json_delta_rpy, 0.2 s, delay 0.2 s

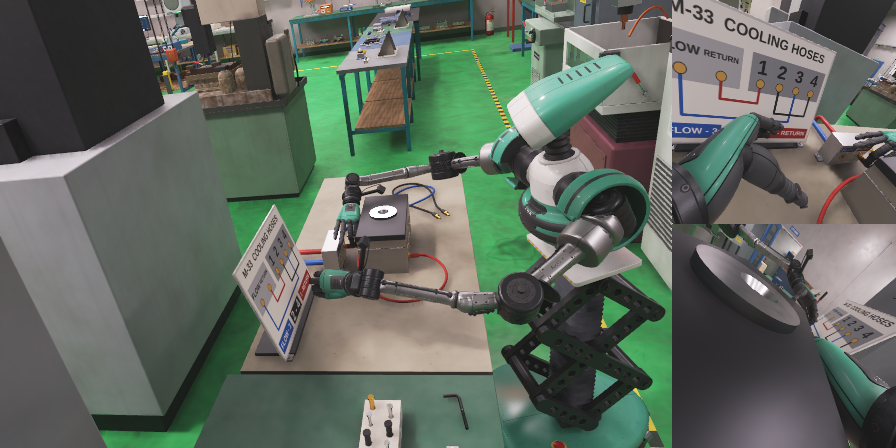R 593 -271 54, 10 34 -93, 26 90 36, 7, tips 16 33 126, 21 54 123, 6 55 123, -17 144 99, -38 124 85. L 685 -1 114, -14 -82 -55, -97 22 -9, 96, tips 15 12 123, 21 -106 124, 4 -106 125, -13 -107 122, -28 -104 102. Base. Camera 732 1193 880, -5 -89 -45, -98 13 -14

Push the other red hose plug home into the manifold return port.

{"right": {"grip": 0.00, "index": {"index_x": -0.2, "index_y": -2.1, "index_z": -2.4}, "middle": {"middle_x": 0.0, "middle_y": 8.7, "middle_z": 3.9}}}
